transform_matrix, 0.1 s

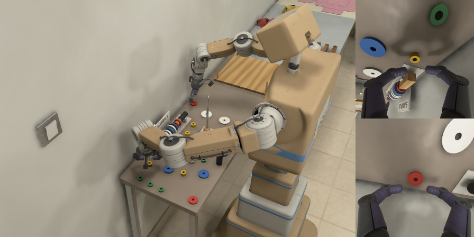R 558 -239 36, 14 3 -99, -19 98 0, 46, tips 0 -32 130, 0 31 130. L 517 258 37, 21 -37 -91, 86 51 0, 35, tips 0 29 132, 0 -22 130. Base. Camera -219 1226 1275, 40 -66 -64, -87 -50 -2
right matrix: -0.972 -0.186 0.141 0.558 -0.184 0.983 0.026 -0.239 -0.143 0.000 -0.990 0.036; gripper: 0.046; thumb: 0.000 -0.032 0.130; index: 0.000 0.031 0.130
left matrix: -0.462 0.861 0.212 0.517 0.780 0.508 -0.366 0.258 -0.423 -0.003 -0.906 0.037; gripper: 0.035; thumb: 0.000 0.029 0.132; index: 0.000 -0.022 0.130
base: 0.000 0.000 0.000

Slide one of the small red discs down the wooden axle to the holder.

right matrix: -0.972 -0.186 0.140 0.558 -0.184 0.983 0.026 -0.239 -0.143 0.000 -0.990 0.036; index: 0.000 0.032 0.130
left matrix: -0.461 0.861 0.213 0.518 0.781 0.508 -0.363 0.257 -0.421 -0.002 -0.907 0.036; gripper: 0.031; thumb: 0.000 0.024 0.130; index: 0.000 -0.024 0.130
